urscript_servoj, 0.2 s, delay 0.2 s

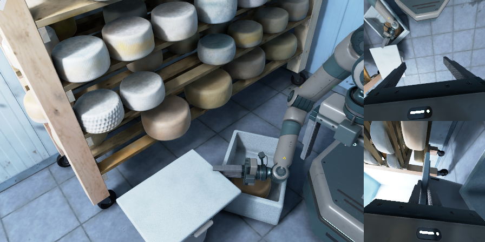R joints -10 29 -28 89 -76 -73 25, 485 -496 283, 71 -71 0, 0 0 -100, 21. L joints 109 7 -86 88 109 -96 83, 549 -68 754, 0 0 -100, 0 100 0, 128. Torso joints 311. Camera 1007 44 1271, -42 -60 -68, -78 62 -7
servoj([-0.1767, 0.5071, -0.4952, 1.5543, -1.3307, -1.2767, 0.4305]) # right
rq_move(214) # right
servoj([1.8993, 0.1230, -1.5048, 1.5430, 1.8948, -1.6819, 1.4497]) # left
rq_move(0) # left
set_torso([0.311])

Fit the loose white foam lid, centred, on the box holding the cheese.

servoj([-0.1900, 0.5197, -0.4842, 1.6081, -1.3143, -1.2818, 0.3882]) # right
rq_move(228) # right
